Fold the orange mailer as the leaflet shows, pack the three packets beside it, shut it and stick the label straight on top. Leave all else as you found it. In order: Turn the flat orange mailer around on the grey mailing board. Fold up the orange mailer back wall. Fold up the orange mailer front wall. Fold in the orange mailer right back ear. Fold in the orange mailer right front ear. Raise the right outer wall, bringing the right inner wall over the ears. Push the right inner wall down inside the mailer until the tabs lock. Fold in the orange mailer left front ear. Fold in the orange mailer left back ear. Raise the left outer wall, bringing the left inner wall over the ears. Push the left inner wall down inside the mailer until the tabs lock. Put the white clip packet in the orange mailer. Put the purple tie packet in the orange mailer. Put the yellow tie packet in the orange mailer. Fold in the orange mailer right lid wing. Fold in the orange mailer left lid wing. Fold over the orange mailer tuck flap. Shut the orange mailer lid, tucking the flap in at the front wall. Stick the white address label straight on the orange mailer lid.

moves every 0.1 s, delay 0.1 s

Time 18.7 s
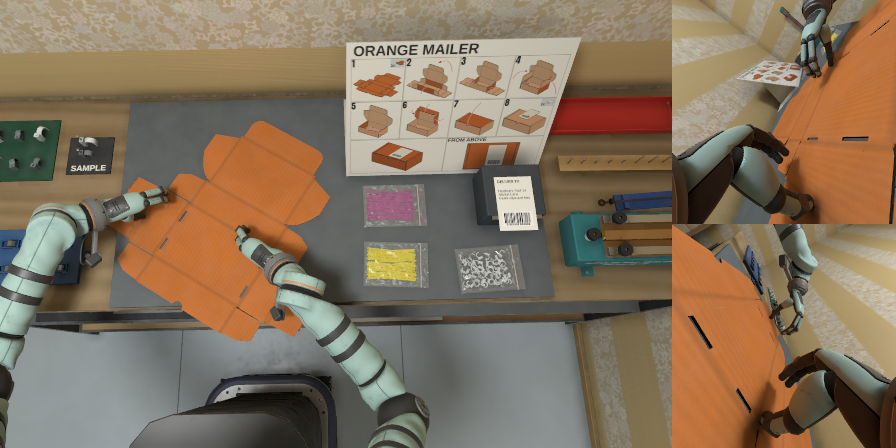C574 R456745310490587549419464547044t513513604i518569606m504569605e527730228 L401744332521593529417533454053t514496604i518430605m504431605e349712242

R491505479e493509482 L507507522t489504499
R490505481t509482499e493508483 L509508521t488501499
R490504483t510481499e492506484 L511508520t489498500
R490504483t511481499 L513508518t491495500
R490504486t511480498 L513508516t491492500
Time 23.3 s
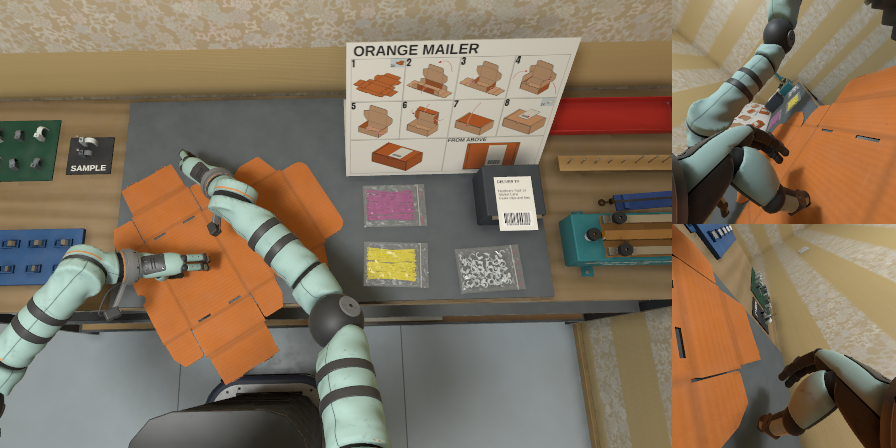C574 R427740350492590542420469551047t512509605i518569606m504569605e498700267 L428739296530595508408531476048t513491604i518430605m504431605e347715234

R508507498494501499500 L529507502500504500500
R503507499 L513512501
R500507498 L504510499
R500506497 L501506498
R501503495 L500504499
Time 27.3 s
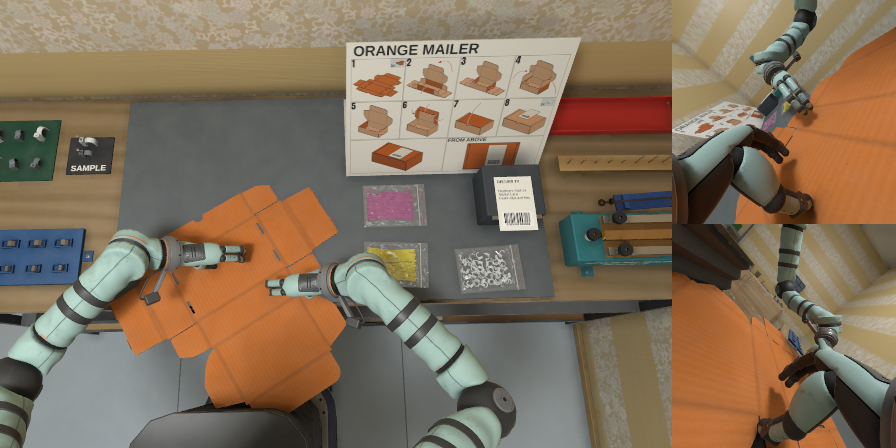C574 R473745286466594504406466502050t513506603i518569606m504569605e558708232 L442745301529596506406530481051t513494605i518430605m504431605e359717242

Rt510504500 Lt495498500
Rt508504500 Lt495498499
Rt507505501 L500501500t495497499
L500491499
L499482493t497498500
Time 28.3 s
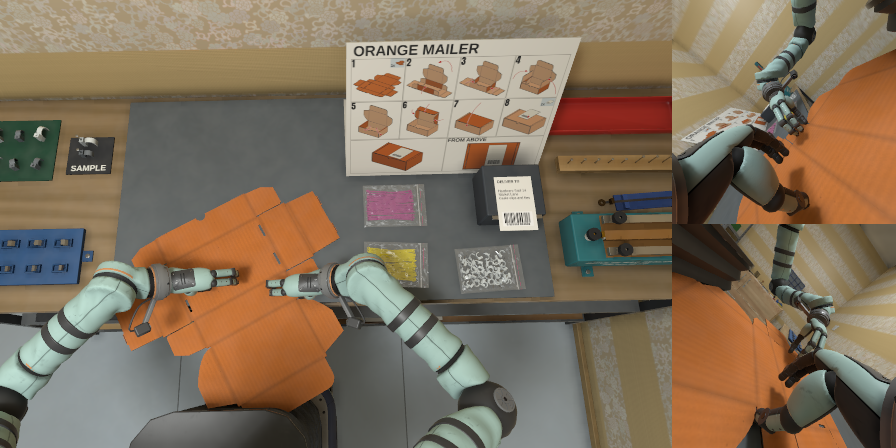C574 R473745286466594504406466502044t519512604i518569606m504569605e558708232 L440740286533594509409534477048t511491605i518430605m504431605e351721230

R506500501501502499500t499497501 L494500448501496496500e489510449
R508499502502502499500t498495501 L495500448500496497500e491507446
R507499502502502499500t496494501 L495501452500496497500e494504446
R504500501t496493500 L496507464500497497500
Rt495493500 L498512478
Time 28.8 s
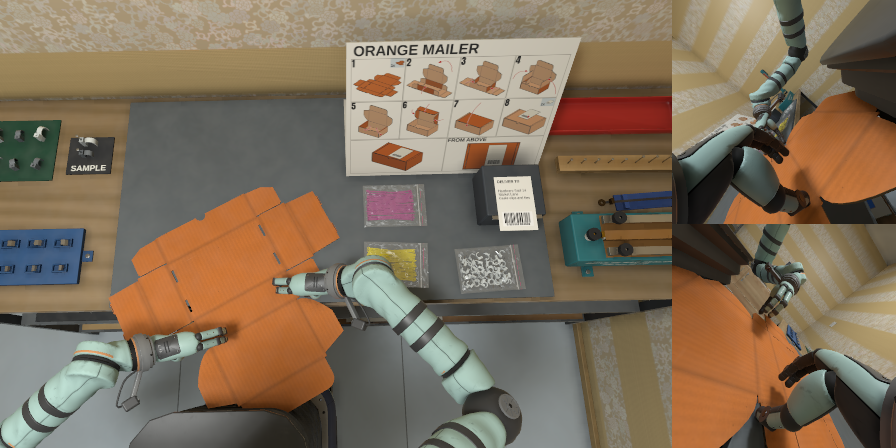C574 R477745287467594508406467505043t519513605i518569606m504569605e560707230 L436740258538591514414540470048t512491604i518430605m504431605e345726201

Rt494493500 L500514491500500499500
R501500500500500500500t493493499 L501513500
Rt492492499 L505508508
R500501500 L507503514
R497501500500499501500t495493500 L502500516500502501500
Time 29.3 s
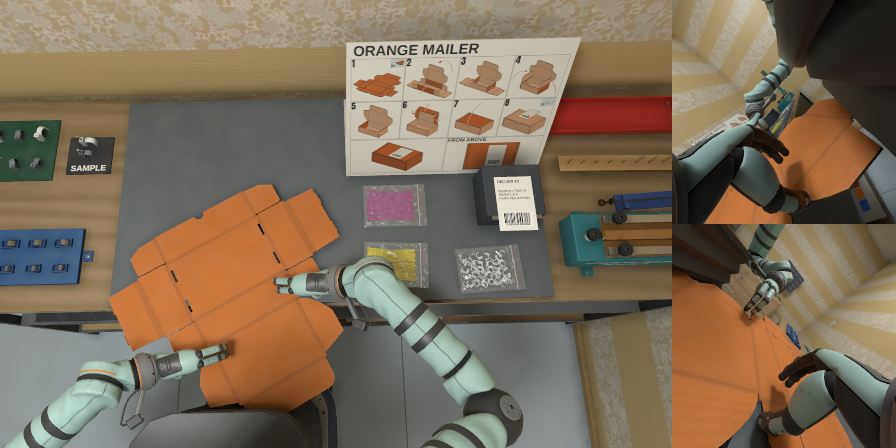C574 R477745287468594508406467506046t514510604i518569606m504569605e560707230 L437746254540591515415542469048t512491604i518430605m504431605e346726194

R495501500t495494500 L495499516500504501500
R494501498499498501500 L489499515500505500500
R494502495499497501500 L485499513500506499500e485488517
R493502491499497502500t496499500 L483498512500507500500e485487516
R491502487499497502500t498502500 L483498511500507500500
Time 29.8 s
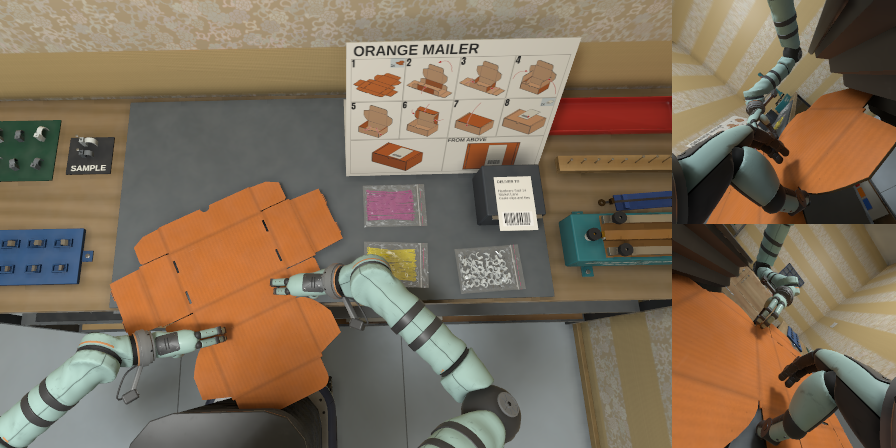C574 R475745286467594506406467504053t510503604i518569606m504569605e559707231 L434747262540591512413542476048t513491604i518430605m504431605e342723205

R490503484499497502500t502505501 L483498509500507500500
R489502482499497503500t504507501 L483498507500508500500
R488502480498497503500t509507502 L484498507500508500500
R487502481t510507501 L485498507500507500500
R488502482498498502500t512507501 L486499506500506500500
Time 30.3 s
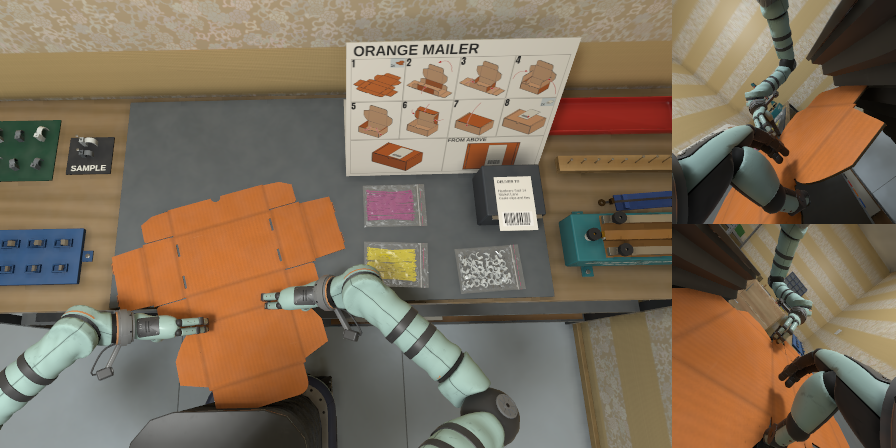C574 R471745279465594502406465499052t502504603i518569606m504569605e559709229 L425746267542591506410542489048t513491604i518430605m504431605e335715213

R490499485498498502500t508506500 L488498506500506500500
R491498488499498502500t506504500 L490498506500506500500
R493498490t503501500 L493498505500504500500
Rt499498500 L496499502500502500500
R499499497499499500500t497497500
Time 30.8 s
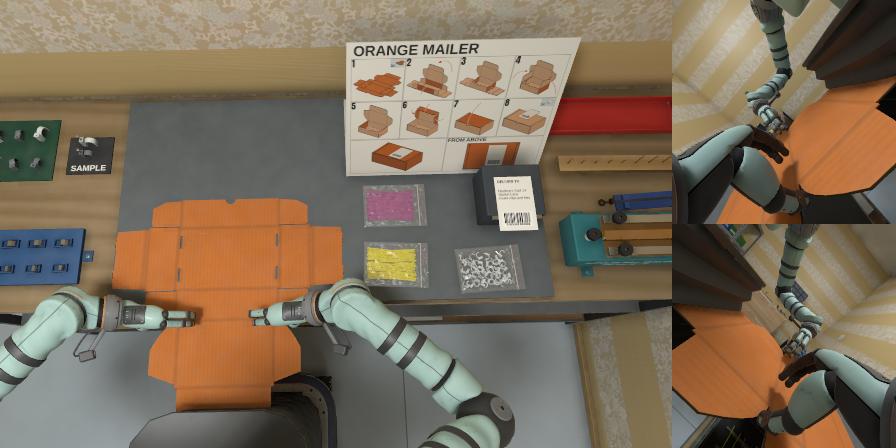C574 R465746271463593499407463497045t515512604i518569606m504569605e558711227 L418746271542591501409542498048t513491604i518430605m504431605e333712217

hold
hold
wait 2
R500499500
R500499501
hold
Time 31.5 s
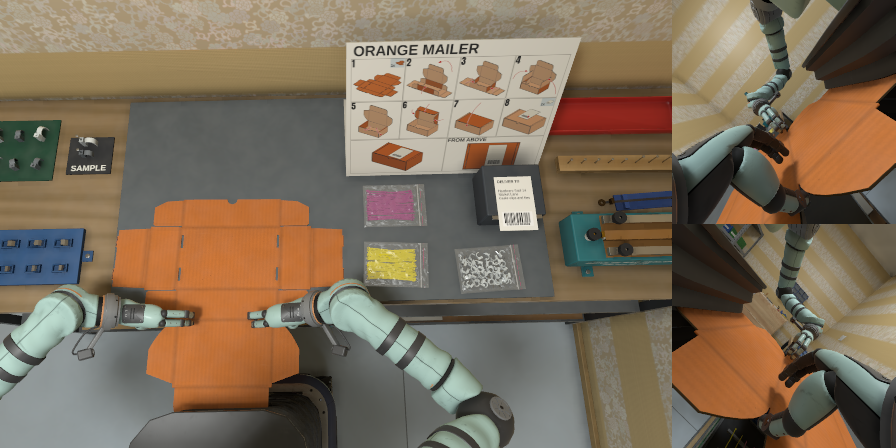C574 R465746271463593498407462497047t513509604i518569606m504569605e558711228 L418746271542591501409542499048t513491604i518430605m504431605e333712217

hold
R501498499 L500497499t500499500m500501500
R508495497 L496493498t500493500i500506500m500506500
R516492495 L492488498t500488500i500512500m500512500
R523489494 L494480502500500501500t500488500i500512500m500512500
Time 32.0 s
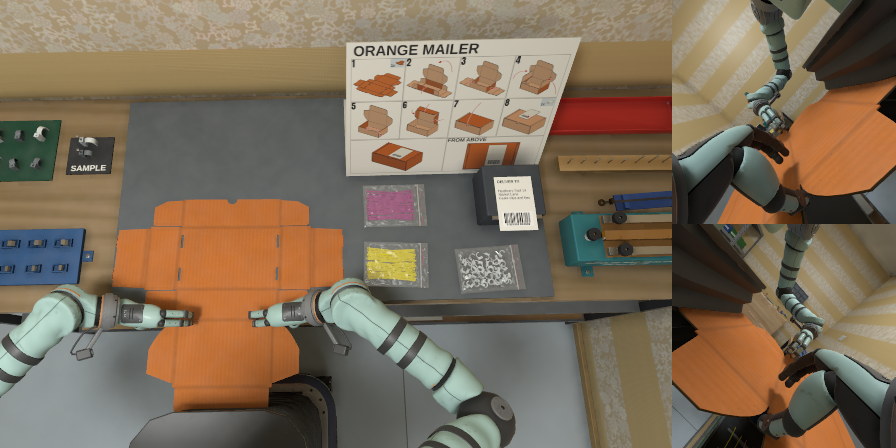C574 R466745271463593498407463497047t513509604i518569606m504569605e559710227 L417745271542591501409542499044t513489604i518431605m504433605e332711217

R529488493501501501500 L499476510500500502500t500497500i500502500m500501500
R534494491504505503500 L508484528499501503500t501487497i500508498m500504498
R537502490507509505500 L515494543499501505500t500498500i500503500m500502500
R538508488509511506500 L519498549499500506500t501495499i500505499m500504499
R538511487510513507500 L520499550499500506500t501486495i500511496m500507498
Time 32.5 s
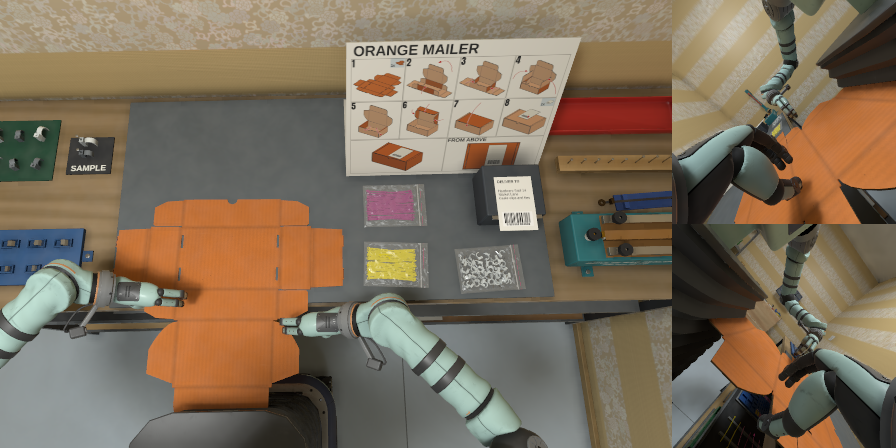C574 R483742267459591507409459502047t513509604i518569606m504569605e569703212 L419738282538593499407538499018t513474603i518445605m504443605e334707230

R538512486511514507500 L520500550499500506500t500499500i500501500m500501500
R537513486511514507500 L519500549499500506500t500493498i500505499m500502499
R537513487511515507500 L519500549499500506500t499510503i500494502m500497501
R535512488511514507500 L518501549499500506500
R521507492507509504500 L514504544
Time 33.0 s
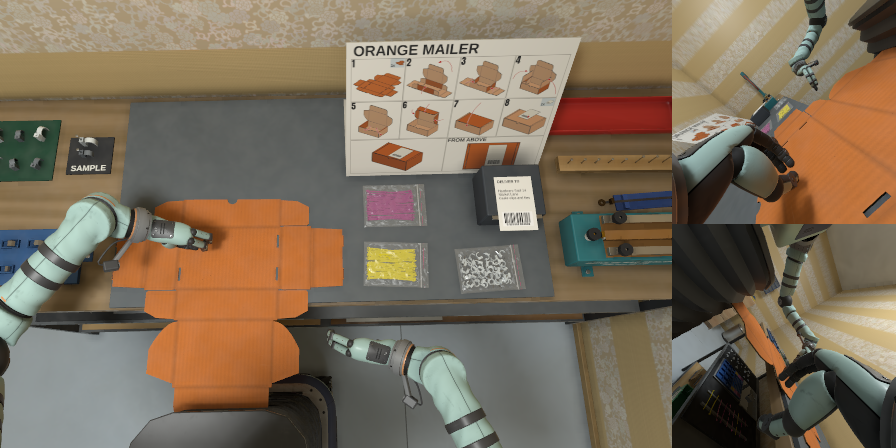C574 R504748261452580536418445515047t513509604i518569606m504569605e565706178 L429738310527596495404527499008t513469602i518450604m504447604e354702255

R507502497 L509507536t500503501m500499501
R500500499 L504505520
hold
L499500499501500501500
hold
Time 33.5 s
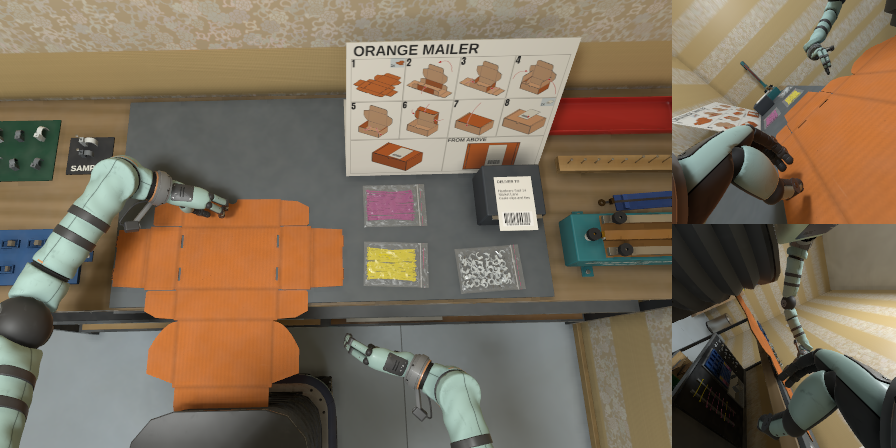C574 R510751260453576544421441518047t513509604i518569606m504569605e560709170 L434741326524597495403524499020t513477604i518445605m504444605e371696265

hold
R499499500
Re489510498
Re477521494 L499498499
R499498499e470525494
